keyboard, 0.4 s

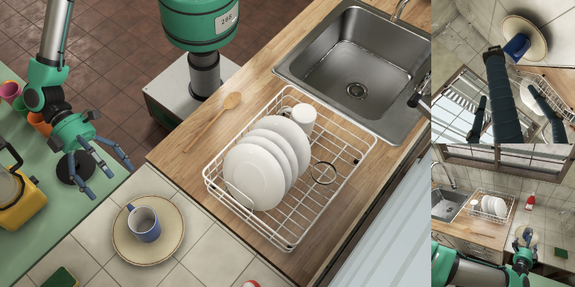R -296 901 419, 63 35 -69, -24 94 25, 128. Camera 1075, -3 86 51, 100 3 0

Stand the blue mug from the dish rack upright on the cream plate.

> a3 r5 w2 i1 j1
